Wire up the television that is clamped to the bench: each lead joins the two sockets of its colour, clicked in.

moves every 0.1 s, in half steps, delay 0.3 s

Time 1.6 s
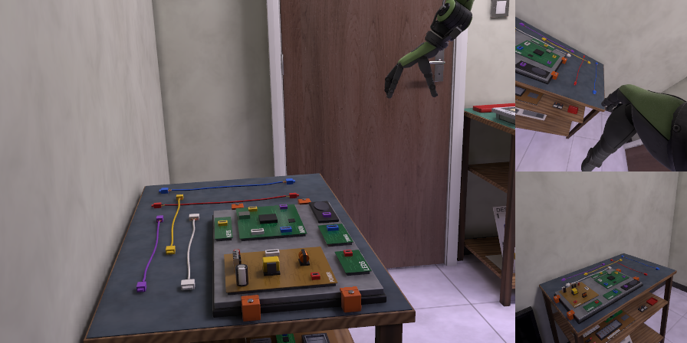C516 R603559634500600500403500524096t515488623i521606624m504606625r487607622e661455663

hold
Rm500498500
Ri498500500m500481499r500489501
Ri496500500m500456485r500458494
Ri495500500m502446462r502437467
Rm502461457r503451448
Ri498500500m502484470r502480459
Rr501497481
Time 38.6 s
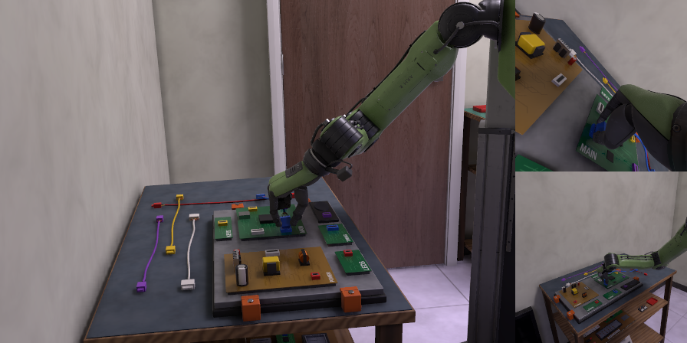C516 R511610536492596525400493497008t513530624i516560626m507545562r490543555e560576595

R494508499490524499500
R492508499490522501500r500500499
R494508499496504502500m500500499
R496510500502486502500
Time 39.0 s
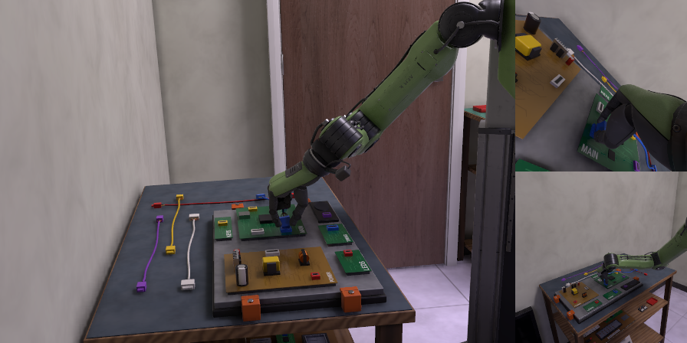C516 R511610535495597522400493506005t511534623i515563626m507545563r490543556e560577593

R496510500506476503500
R496512500506476503500
R494512499502490500500t513548465
R490512501498508498500
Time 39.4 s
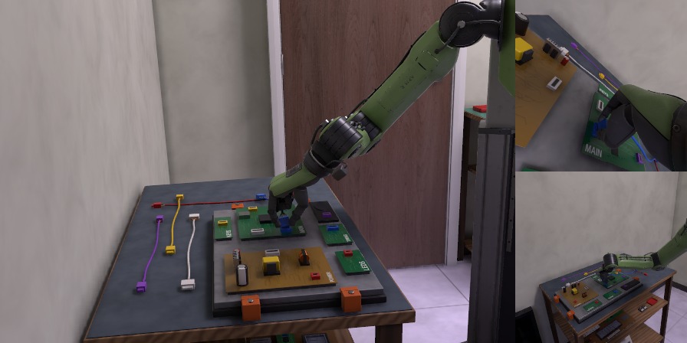C516 R511611535494598521400493506004t510537622i515565626m507545563r490543556e561577595

R488512501496512498500
hold
hold
hold
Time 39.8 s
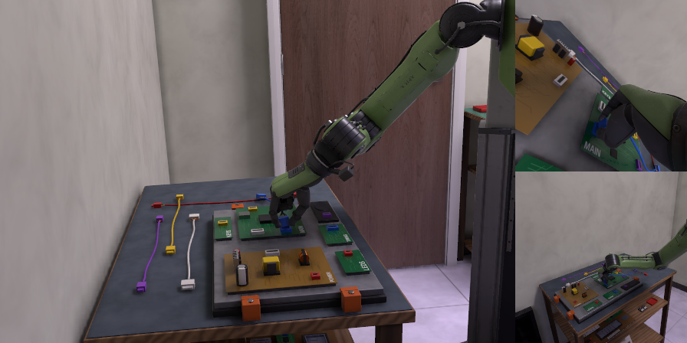C516 R512611535493597521400493503003t510538621i515567626m507545562r490543556e561577594

hold
hold
hold
hold
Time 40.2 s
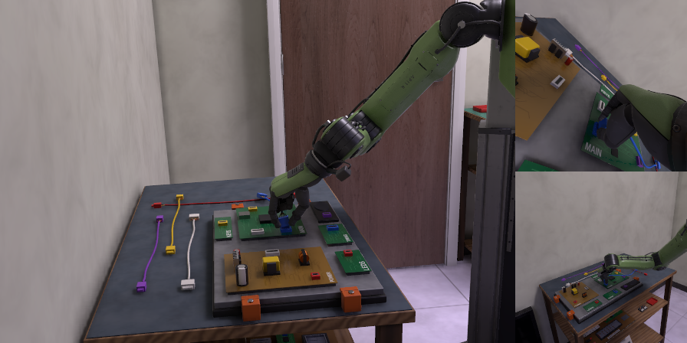C516 R512611535494598521400493505003t509538621i515567626m507545562r490543556e561577594

R490510501498502500500
R490512501494510501500
R490514501490514503500
R490518501490516503500
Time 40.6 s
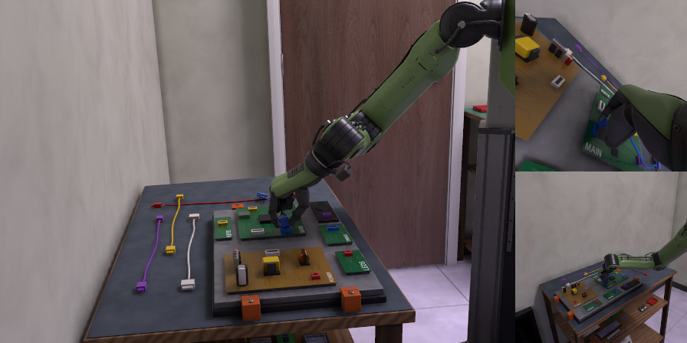C516 R512611535494598521400493505003t509538621i515567626m507545562r490543556e561577594

R490520503492510501500
R492522501496498502500
R494524501500486502500t516546468
R494526501502482502500
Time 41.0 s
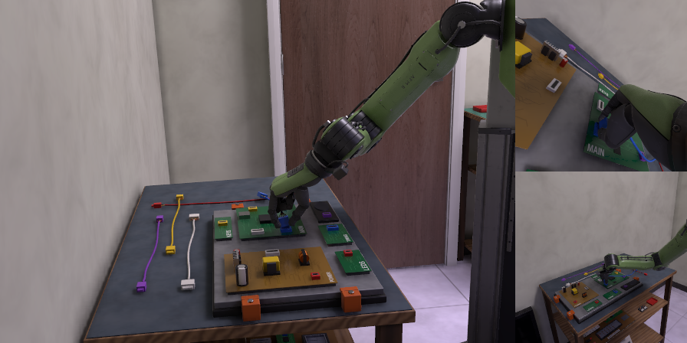C516 R512611535494599515401492515002t507539620i515567626m507545562r490543556e561577594

R494526503
R490526503498502498500
R488526503496510498500
hold
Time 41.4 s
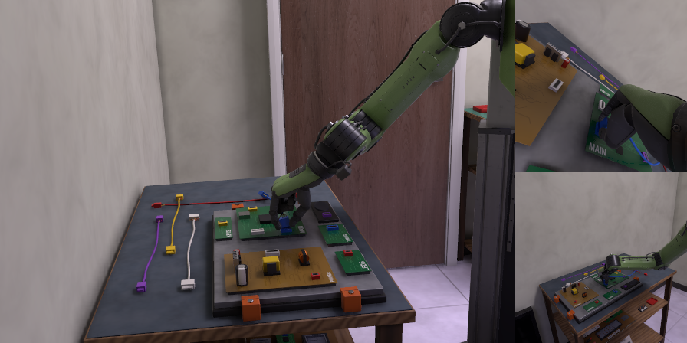C516 R512612535491599514401490507002t507540620i515568626m507545562r490543556e561576597

R488526503
hold
hold
hold
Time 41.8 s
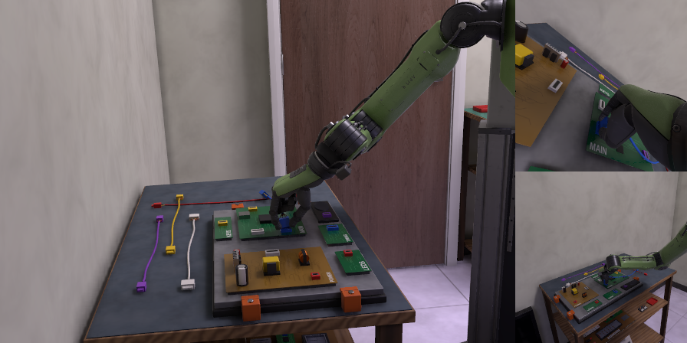C516 R512612535492599513401490512001t507540620i515568626m507545562r490543556e561577596

hold
hold
hold
R489524505500498500500
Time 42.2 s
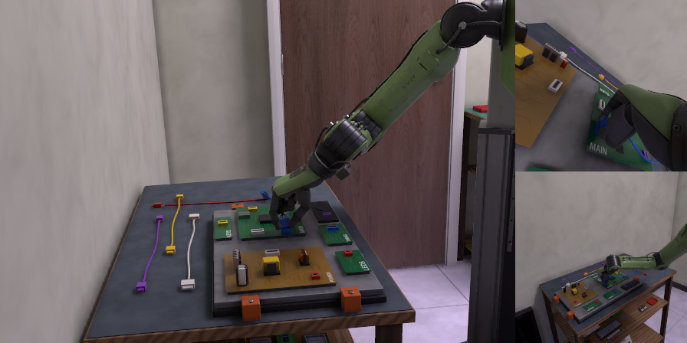C516 R512612535492599513401490512001t507540620i515568626m507545562r490543556e561577596

R491522507498494502500
R493520507493492505500
R497522510493490505500
R495522507494498503500
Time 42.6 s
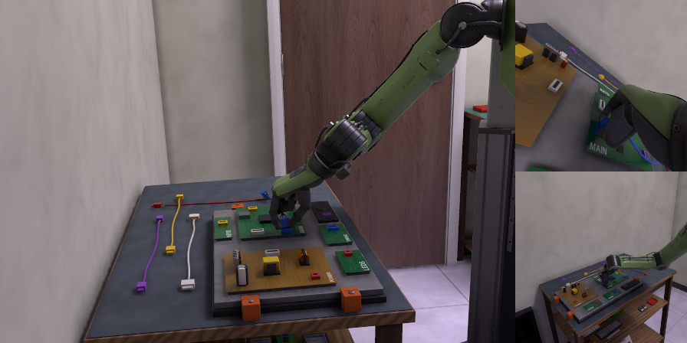C516 R512612535491599513401490512001t507540620i515568626m507545562r490543556e561577597

R491524507494512497500
R485526504495524493500
R483528504495528491500
R483528506497526494500
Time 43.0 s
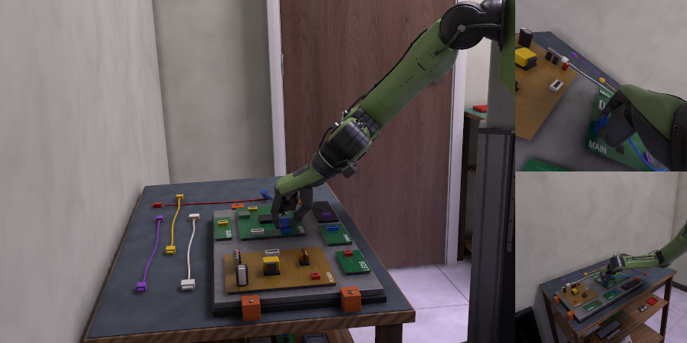C516 R513612535487599507401486509001t509541620i515570626m507545563r490543556e561575601

R485530508499520494500
R487530509500504496500
R491530507504486498500
R491530509504480500500
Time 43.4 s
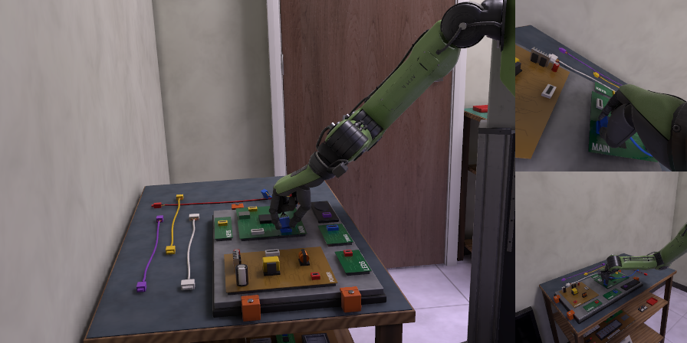C516 R512612535491599506404489525001t506541620i516568626m507545563r490543556e562577597

hold
R489530507502494498500
hold
R489530505
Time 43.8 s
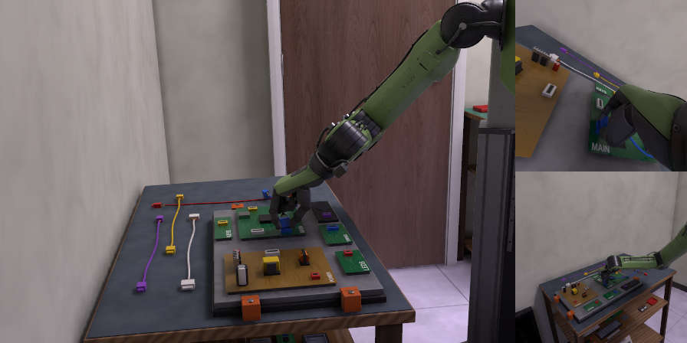C516 R513612535489599506403488519001t507541620i516568626m507545563r490543556e561576599

hold
R487528507500506496500
R487526507498514496500
R485524508498520496500
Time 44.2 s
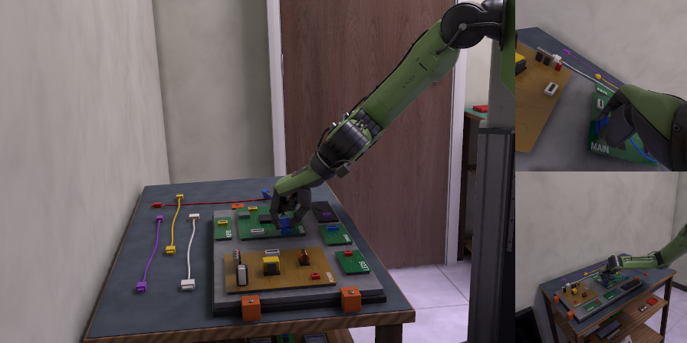C516 R513612535489599507402488518001t507541620i516569626m507545563r490543556e562576599

R485526508497520494500
R487528509498510496500
R491528509502492498500
R493528509506478501500
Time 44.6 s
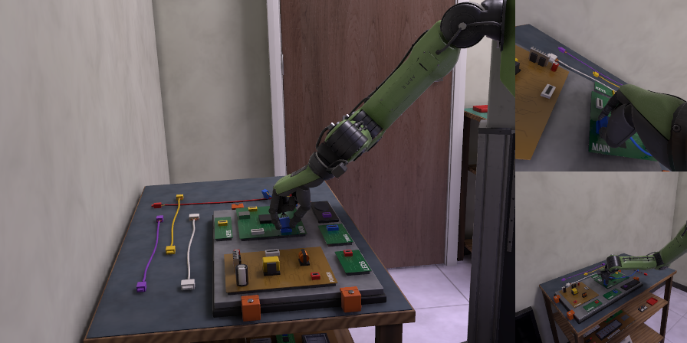C516 R512612535491599506404490527001t506541620i516568626m507545563r490543556e561577596

R495530509508470501500
R495530507506472501500
R495530507504480500500
R491530507502496498500
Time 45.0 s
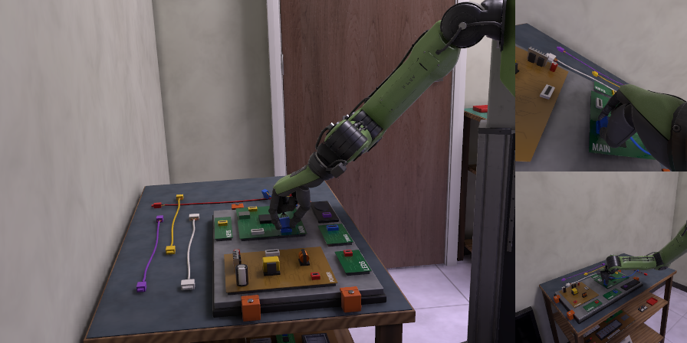C516 R512612535490599507403489521001t507541620i516568626m507545562r490543555e562576599

R487528507499516494500
R485528506497522494500
hold
hold
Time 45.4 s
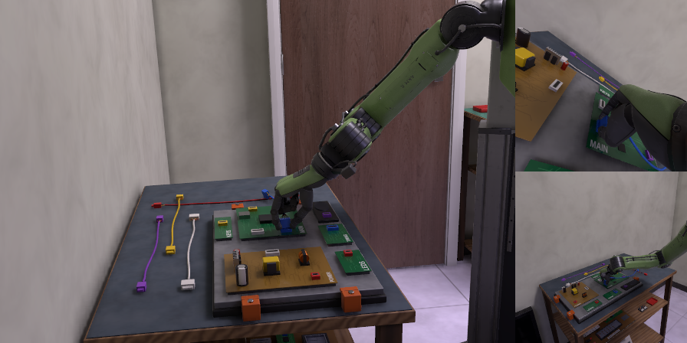C516 R513612535488599507401487511001t509541620i515570626m507545562r490543555e562576600

R494514503t516543470i514438458
R500502500500502498500t513532482i510447472m500499503r500499503
R500500500t508503499i503476493m500498507r500497506
R500498500t507481504i499502500m499500508r500498506
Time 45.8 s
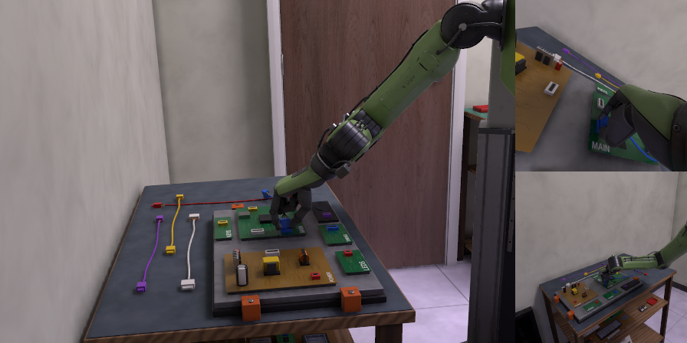C516 R513612535489599506402488519001t507541620i516569625m507545562r490543555e562576599

R504496498502500498500t508479503i499507499m499501509r500499506
R506490499t506479502i498508499m499501509r500500508
R504476496504502498500t501492500i499506499m500501508r500500507
R500460496506502501500t499499500i499502500r500500505
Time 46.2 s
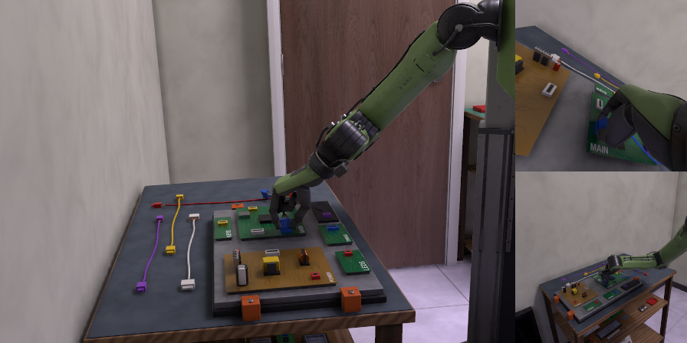C516 R512612535490599507403489520006t511535622i516568626m507543567r490541560e561576599

R503444494508498501500i500499500m500500501r500500499
R504436496507496505500t499502500m500500498
R506440497503492508500
R504454498501490510500i500498500m500500498r500500499
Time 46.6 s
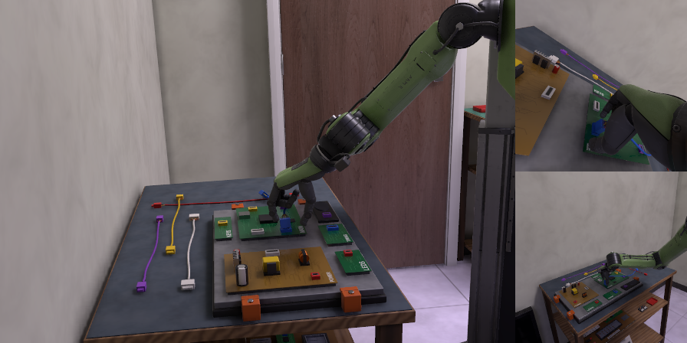C516 R513605535490599511403488520028t515518624i514577625m506544577r490540569e559575595

R502474500
R500490500500498502500
hold
hold
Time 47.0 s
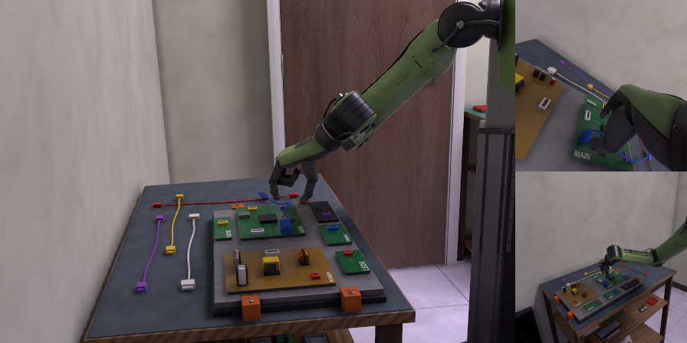C516 R514594534484598512402483514025t515519624i515575625m506544575r490540566e556572596

hold
B500500506
B500500518
B500500532
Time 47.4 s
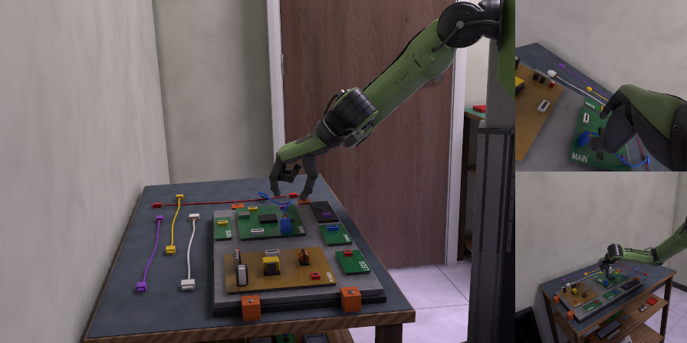C516 R514594534484598512403482514025t515519624i515574625m506544574r490540566e556572596

R502500498 B500500545
R502500498 B501500556
B501500565
R500500498 B501500573
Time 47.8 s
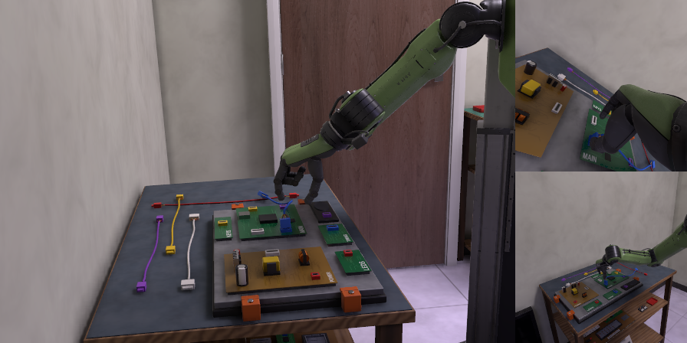C516 R517594525483598511402483508025t515519624i515574625m506544574r490540566e556572591

B500500578
B500500580
B501500580
B501500578
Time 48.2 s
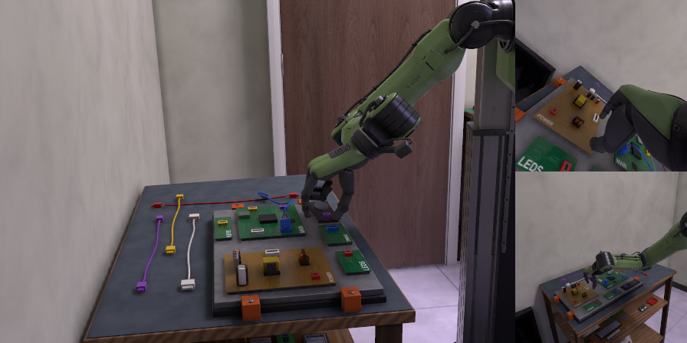C516 R530594498482598507402483489025t515519624i515574625m506544574r490540566e555572572

B501500575
B501500568
B501500559
B501500549
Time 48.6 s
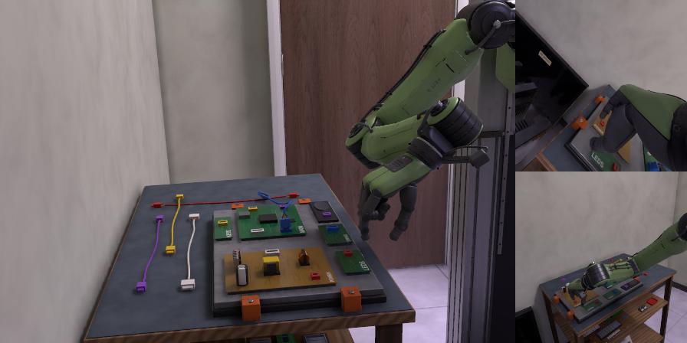C516 R554594467481598503408483465025t515519624i515574625m506544574r490540566e561572542

B501500537
B501500523
R500500502 B500500511
R498500502 B496499502
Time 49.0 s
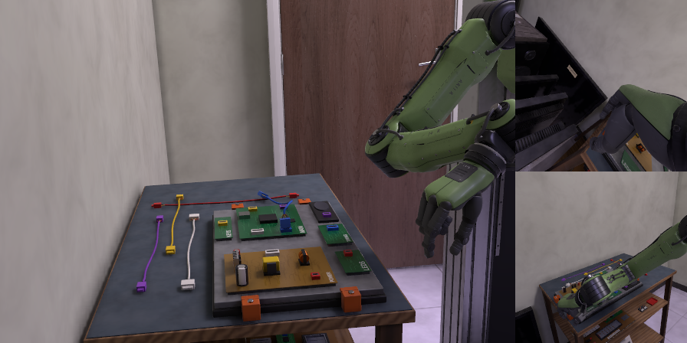C516 R572594452480598500414483451025t515519624i515574625m506544574r490540566e568572527

B487500499
B476500497
B465500495
B455500494
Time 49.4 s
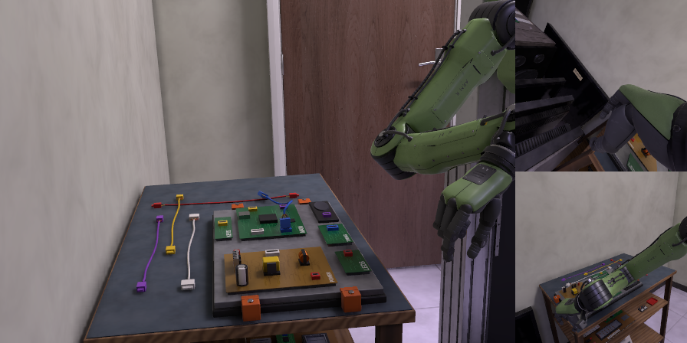C516 R575594451480598499416483449025t515519624i515574625m506544574r490540566e569572526

B447500494
B440501494
B435501494
B430501495
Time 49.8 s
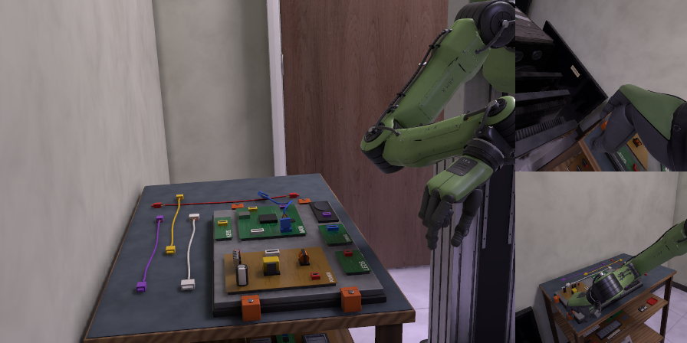C516 R571594468480598499416483449025t515519624i515574625m506544574r490540566e564572543

B429501497
B429501497
B431502498
B434502499
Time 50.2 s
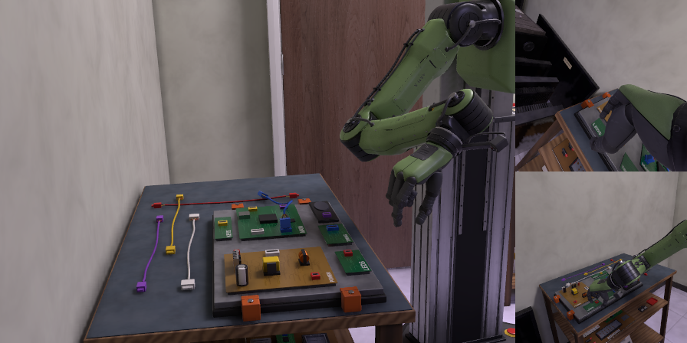C516 R563594496480598499416483449025t515519624i515574625m506544574r490540566e557572571

B439501501
B445501503
B453501502
B462501502
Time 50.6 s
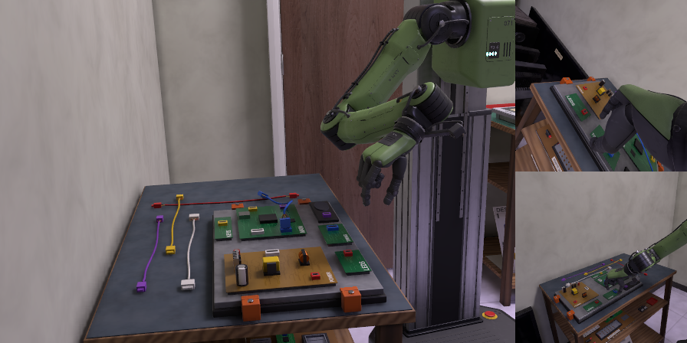C516 R556594520480598499415483450025t515519624i515574625m506544574r490540566e551572592

B473501503
B484501502
hold
hold
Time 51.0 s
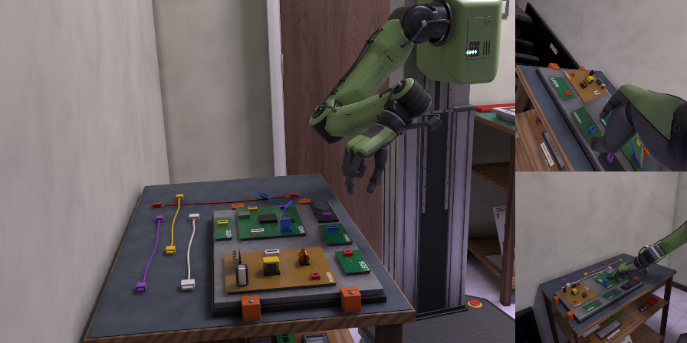C516 R551594538480598499416482449025t515519624i515574625m506544574r490540566e546572611

hold
hold
hold
hold
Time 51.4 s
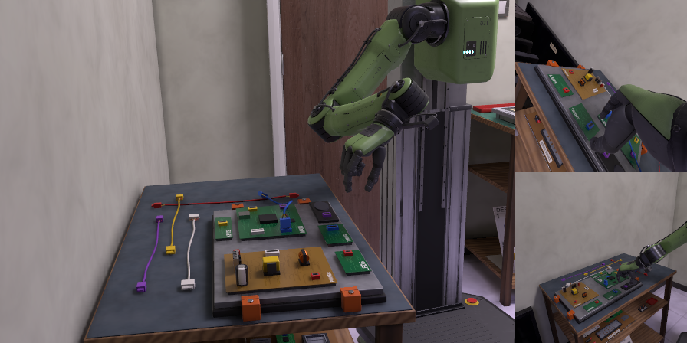C516 R551594540480598499416483449025t515519624i515574625m506544574r490540566e545572614

hold
R488504513505498507500t500499500i500501500 B500500500
R474510529513494514500
R453518555524490523500
